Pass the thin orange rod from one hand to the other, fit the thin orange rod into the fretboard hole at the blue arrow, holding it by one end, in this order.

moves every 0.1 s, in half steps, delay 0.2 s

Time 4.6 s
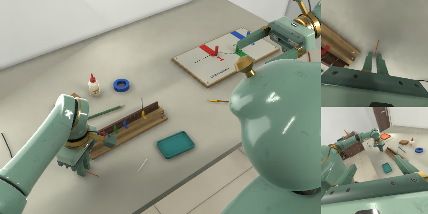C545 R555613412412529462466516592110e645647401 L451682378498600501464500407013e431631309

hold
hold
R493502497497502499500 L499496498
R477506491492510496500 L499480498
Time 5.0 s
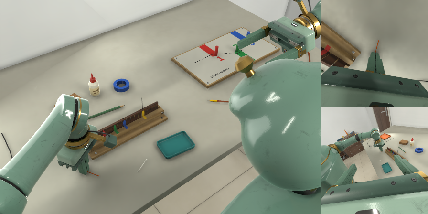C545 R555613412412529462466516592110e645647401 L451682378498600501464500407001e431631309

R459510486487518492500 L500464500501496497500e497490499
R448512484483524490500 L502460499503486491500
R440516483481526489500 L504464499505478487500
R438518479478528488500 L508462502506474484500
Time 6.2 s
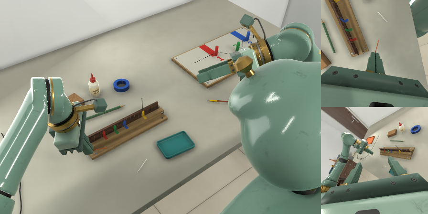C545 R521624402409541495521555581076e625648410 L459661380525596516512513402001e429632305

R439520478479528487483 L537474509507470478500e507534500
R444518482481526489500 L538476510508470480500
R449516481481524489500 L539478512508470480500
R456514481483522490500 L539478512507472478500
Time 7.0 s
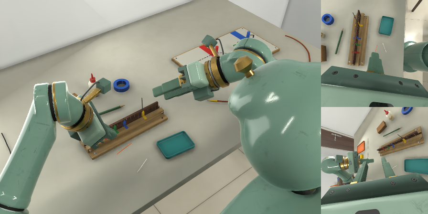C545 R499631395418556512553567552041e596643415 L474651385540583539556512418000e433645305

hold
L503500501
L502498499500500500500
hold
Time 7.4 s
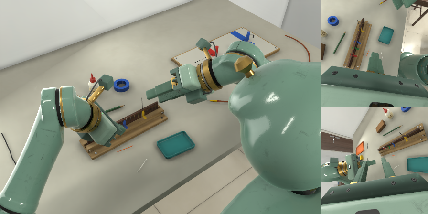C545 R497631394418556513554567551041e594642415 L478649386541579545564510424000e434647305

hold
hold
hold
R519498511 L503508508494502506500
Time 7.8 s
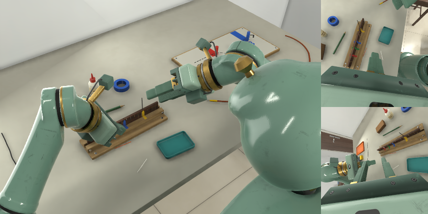C545 R497631394418556513554567551041e594642415 L478649386541579545564510424000e434647306

R540498524 L508518516489504512500
R549500530 L515526526482506517500
R545500528 L516532530480506521500
R537498523 L513536534478506525500
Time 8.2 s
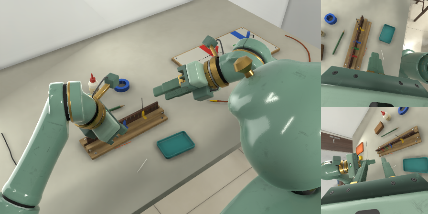C545 R504631398418556513554567551041e602643415 L479653389536585538561509421000e435644311

R531498518 L516540535476506526500
R518500509 L516542535475508527500
R507500503 L513542534475508527500
L511538531478506525500
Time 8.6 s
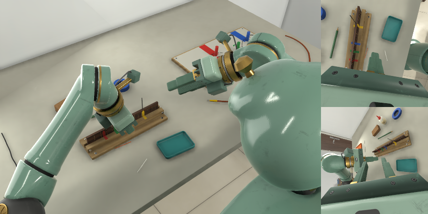C545 R510631402418556513554567551041e609644414 L483661396521596520556505417000e441635325

L510536525481506522500
L506532520483506518500
L503528515487504516500
L502528513492502510500
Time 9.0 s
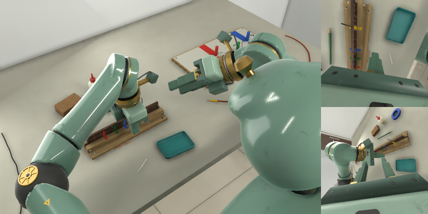C545 R510631402418556513554567551041e609644414 L484669402506600505551501414000e450629336

L501528512
L500518507e505500504
Le500496500
R502498499
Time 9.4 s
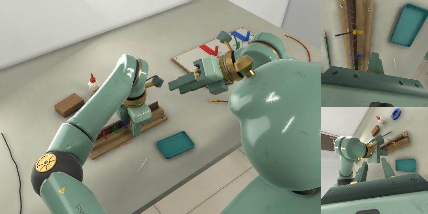C545 R510631402418556513554567551041e609644414 L485675405502600501550500414000e454629339

L501498497
L501500497
L502510499
L502522499
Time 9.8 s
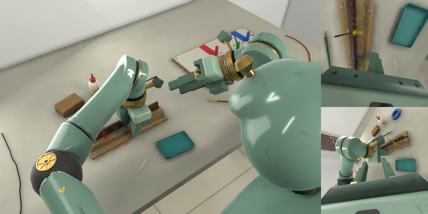C545 R510631402418556513554567551041e609644414 L485675405502600501551500414000e454628339

L502526499
L501524497
L501520497
L500514500
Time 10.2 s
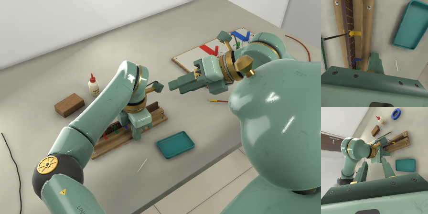C545 R510631402418556513554567551041e609644414 L485680405502600501551500414000e454631338

L500506500
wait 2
L498500497
L494500494
L490500492
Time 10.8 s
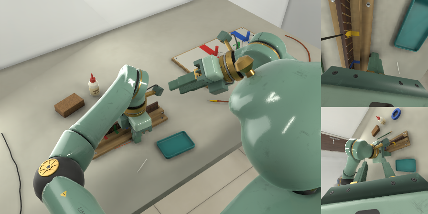C545 R510631402418556513554567551041e609644414 L485682405502600501550500414000e454632338

L488500489
L484500487
L483500485
L482500483
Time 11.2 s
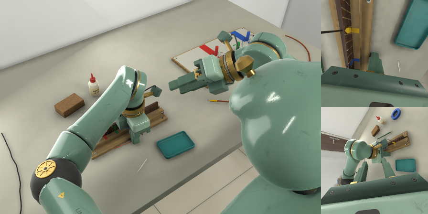C545 R510631402418556513554567551041e609644414 L482682403502600501551500414000e452632336

L478500481
L475500481
L474500479498500501500
L473500477
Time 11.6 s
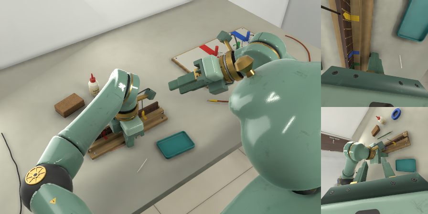C545 R510631402418556513554567551041e609644414 L478682400502600501551500414000e448633332

L470500477
L470500477
L473500477
L474500479e483506478
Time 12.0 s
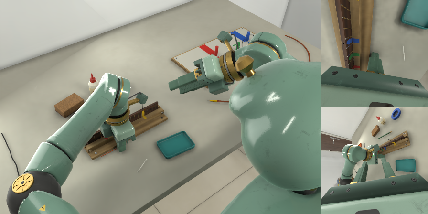C545 R510631402418556513554567551041e609644414 L472682396502600501551500414000e443632328

L475500481
L478500481
L479500483
L484500487
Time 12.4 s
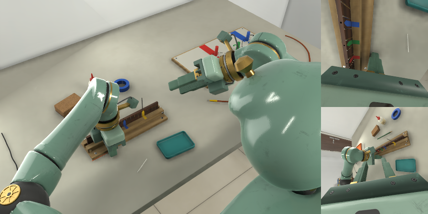C545 R510631402418556513554567551041e609644414 L466682391502600501551500414000e440633323

L488500489
L492500491
L493500493
hold
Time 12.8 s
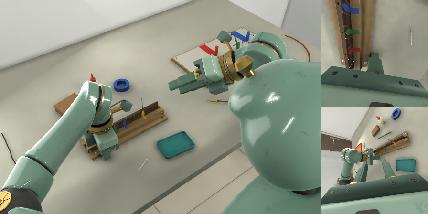C545 R510631402418556513554567551041e609644414 L464682389502600501550500414000e438633321

hold
hold
L499492498
L498486497
L497478495500498500500
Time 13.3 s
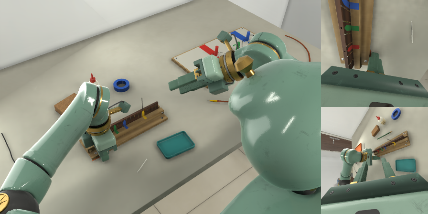C545 R510631402418556513554567551041e609644414 L463681389501600501551500414000e437632320

L492476491500496500500
L482478491499494503500
L472484490499492503510
L466492489498490501508
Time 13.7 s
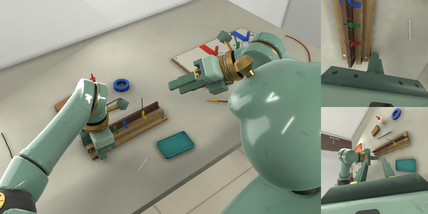C545 R510631402418556513554567551041e609644414 L462678387501600501552500415000e436630319

L465496487498492501510
L468500488498492504500
L475506488
L487512492498496501500
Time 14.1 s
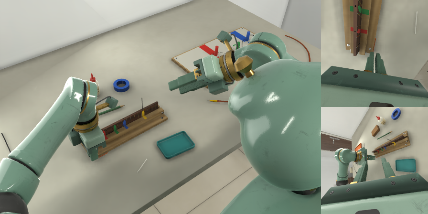C545 R510631402418556513554567551041e609644414 L455676385500600500557500418013e434628316

L495518496500498500500
L500518500
L504516502
L506510501
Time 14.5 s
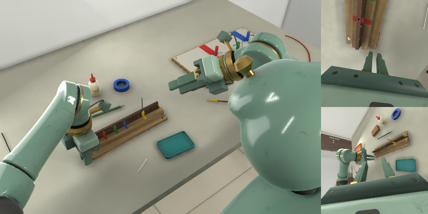C545 R510631402418556513554567551041e609644414 L452680384499600499559500420013e433630315

L506506501
L503502501
hold
hold
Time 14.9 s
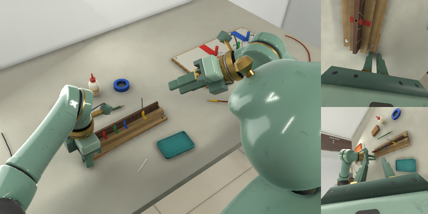C545 R510631402418556513554567551041e609644414 L453681385499600499559500420013e434631316

hold
hold
hold
L502498499
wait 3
L502498499
L503498501
L504500502
hold
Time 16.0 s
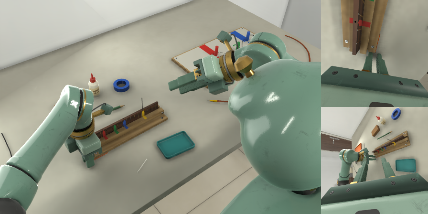C545 R510631402418556513554567551041e609644414 L453681385499600499559500420013e434631316

hold
L502500499500500500487
hold
hold
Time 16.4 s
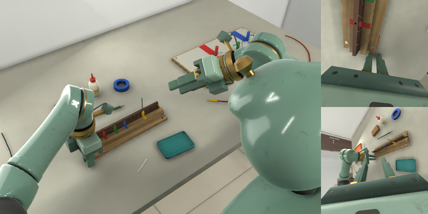C545 R510631402418556513554567551041e609644414 L453682385499600499559500420001e434631316

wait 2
L499498498
L496498493
L492498491
L489498488
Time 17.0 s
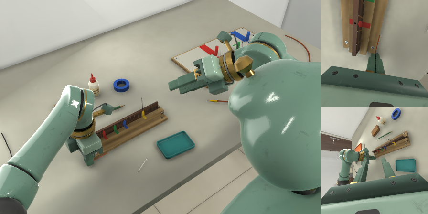C545 R510631402418556513554567551041e609644414 L453682385499600499559500420001e434631315

L488498486
L488500486
L491500490
L493498493
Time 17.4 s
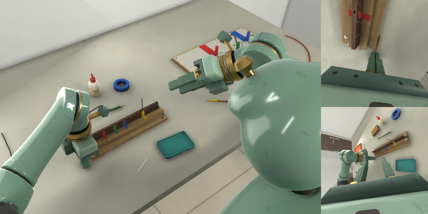C545 R510631402418556513554567551041e609644414 L450682382499600499559500420001e432631313

L497498495
hold
hold
hold
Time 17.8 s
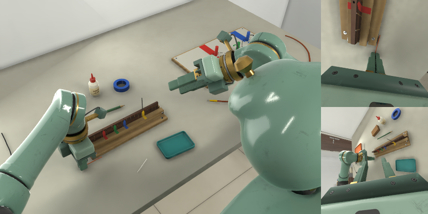C545 R510631402418556513554567551041e609644414 L449682381499600499559500420001e432631312

L500498500500500500512
hold
hold
hold
L503498501
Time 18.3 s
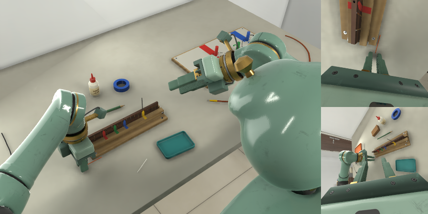C545 R510631402418556513554567551041e609644414 L449682381499600499559500420013e432631312

L507496503
L508496504e504508507
L511498505
L511502505
L508502504
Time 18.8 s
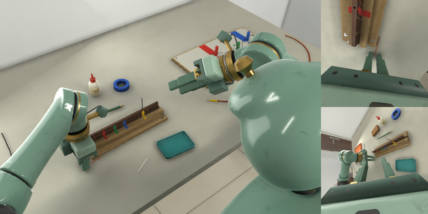C545 R510631402418556513554567551041e609644414 L451681382499600499559500420013e433632313

hold
hold
hold
L500500500500500500487
hold
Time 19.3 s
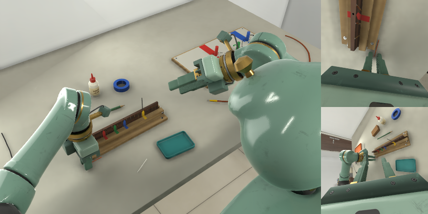C545 R510631402418556513554567551041e609644414 L452682383499600499559500420013e433632314

hold
hold
R490498492 L501490497
R469498480 L502472499502500499500
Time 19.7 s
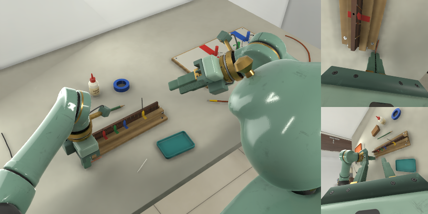C545 R510631402418556513554567551041e609644414 L452682383499600499559500420001e433632314

R453498469 L503454501507498496500
R450500466500498500500 L504448502514494488500
R455498470 L511444505519488482500
R464498476 L521440505522486478500
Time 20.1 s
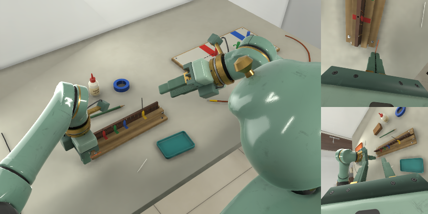C545 R502631397418556512554567551041e599643415 L452674383503600504561501421001e432629312

R474498483 L531436506523486477500
R489500491 L541438506525486476500
L551446507525486476500
L559454509525486476500
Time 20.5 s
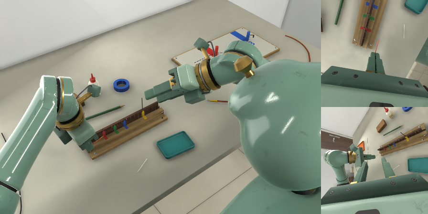C545 R496631394418556512554567551041e593642415 L459660385519595524570504429001e429631307

L562458509525486476500
L565460507525486476500e510546493
L565464507526488478500
L560468507524488479500
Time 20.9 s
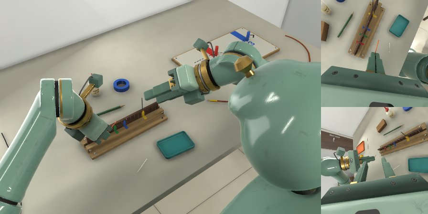C545 R496631394418556512554567551041e593642415 L471652386530587540577503436001e430638304

L553470508521488481500
L547472505519490482500
L540476502516492484500
L533480502513494487500
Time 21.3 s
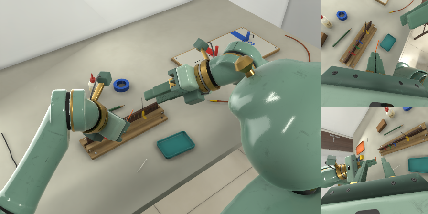C545 R496631394418556512554567551041e593642414 L483645388538573557583501444001e433646304

L521488503507496493500
L510494501
L504498499502500499500
hold
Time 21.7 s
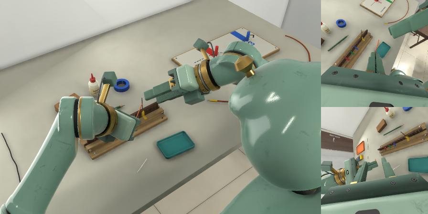C545 R496631394418556512554567551041e593642414 L486643388539569561584500446001e434649305

hold
R489508498500500500494
R479518497501500502488
R473524499e491510497
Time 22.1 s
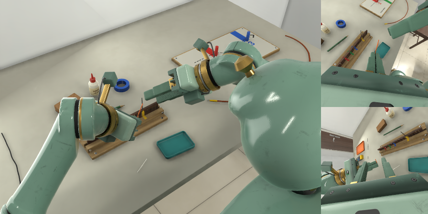C545 R495633394418556512554567551028e593642414 L487643388540568562584500446001e435650304

R475520502500500500494e494498502
R479514502e494496502
R486510500
R493506500
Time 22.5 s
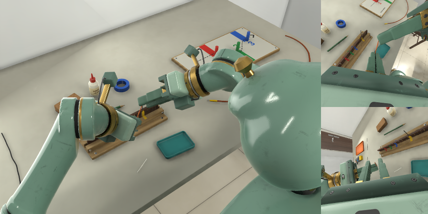C545 R490636394418556512554567551023e591643414 L487643388540568561584500446001e434650305

hold
hold
R501498497501500502494
hold
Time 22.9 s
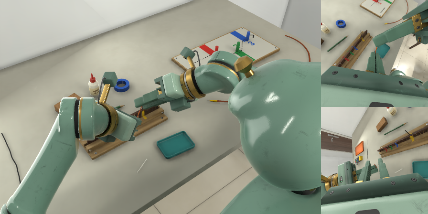C545 R489637394418556512554567551023e590644414 L487643388540568562584500446001e434650305

R502498499500500500500
hold
hold
hold
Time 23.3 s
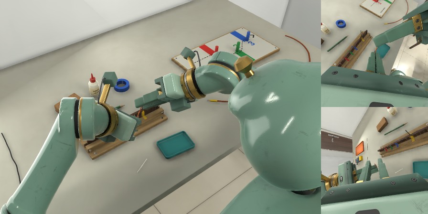C545 R489637394418556512553567551017e590644414 L487643388540568561584500446001e434650305

R500500500500500500484
hold
hold
hold
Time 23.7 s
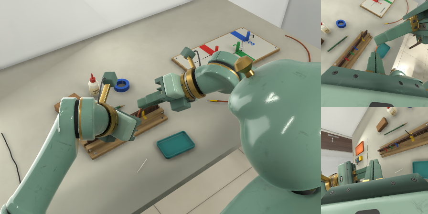C545 R489637394418556512554567551001e590644414 L486643388540568561584500446001e434650305

hold
hold
R501498497
R501496497
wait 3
L502500499500500500529
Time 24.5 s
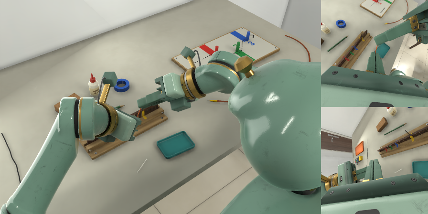C545 R489637394418556512554567551001e590643414 L486643388540568562584500446001e434650305

hold
hold
L500498500
R497500502503498501500 L496490493
R494502509507492500500 L488476479
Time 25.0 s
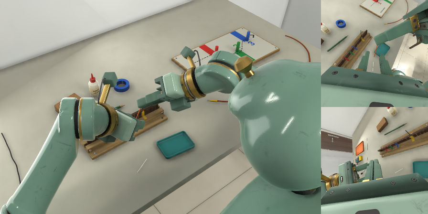C545 R489637394418556512554567551001e590643414 L487643388540568561584500446030e434650305

R488504515513486498500 L472470469502498499500
R486506522517482496500 L453476466503496498500
R482506524521480495500 L443500476505496497500
R482506527524478496500 L440526493508496497500
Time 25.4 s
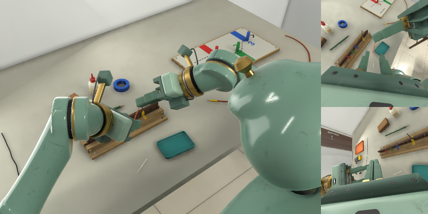C545 R487638397418556510549562561001e591643414 L481639383539567563585500447030e431647299

R480508528527476497500 L446544505505496497500
R480508528527474497500 L453546512505496497500e510534469
R481508525524476496500 L463542513503496498500
R481508525525476495500 L469536511504496499500
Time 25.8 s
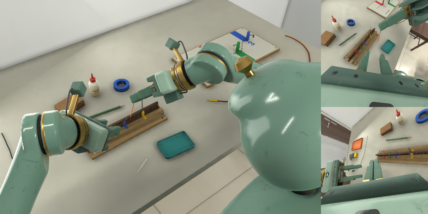C545 R483640402418557506541549577001e590641415 L470645383539564566586500449030e431653289

R481510525527476497500 L478526507
R481512525527474497500 L489512502502498499500
R483512526524474496500
R486516522524476496500
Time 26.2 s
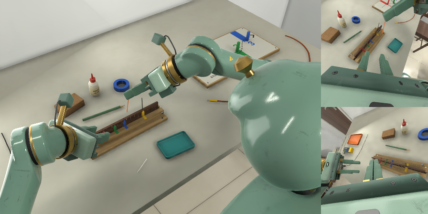C545 R479642408419559502526532591001e588638415 L464652385539562568587500451030e433656286

R487520516525476498500
R489524512524478496500
R491526508521480495500
R493526504519482497500
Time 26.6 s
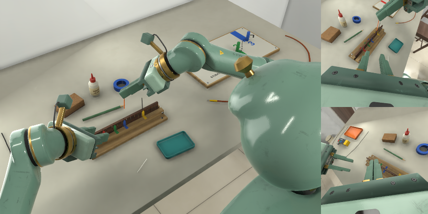C545 R475647413422562498508513599001e587636415 L464652385539562569587500451030e433656286

R496526501516486499500
R499524498512488499500
R501524497508492497500
R501524497
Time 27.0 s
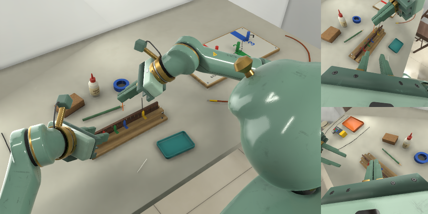C545 R474652413423564497498502600001e586637415 L464652385539562569587500451030e433656286

R501518497
R502508499
hold
hold
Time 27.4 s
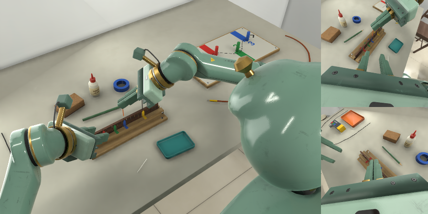C545 R474656413424565496495500600001e586638414 L464652385539562569587500451030e433656286

hold
R498504501
R497508502
R498512501
R500510500
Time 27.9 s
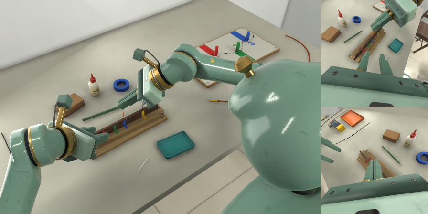C545 R474657414424565496495500600001e586639414 L464652385539562569587500451030e433656286

R502508499501500502500
R502504499
R502502499
R500502500
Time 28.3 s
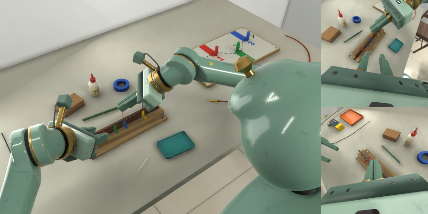C545 R474659414423564497495500600001e586640414 L464652385539562569587500451030e433656286

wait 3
R499500498
R499502498
R499504498
R500504500
